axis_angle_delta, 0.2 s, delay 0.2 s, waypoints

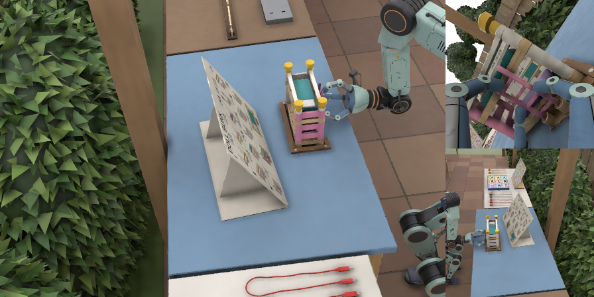R 410 -307 79, 99 -2 15, 15 0 -99, 48, tips 0 -34 135, 26 16 136, -26 16 136. Base. Camera 720 926 1164, 1 -70 -71, -99 8 -10

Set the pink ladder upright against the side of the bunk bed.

position: -0.1 0.0 -0.2; rotation: -0.95 -0.28 -0.10 0.3; gripper: 4.7; thumb: 0.0 -0.1 0.1; index: -0.4 0.6 0.0; middle: 0.4 0.6 0.0
base: 0.1 0.0 0.0
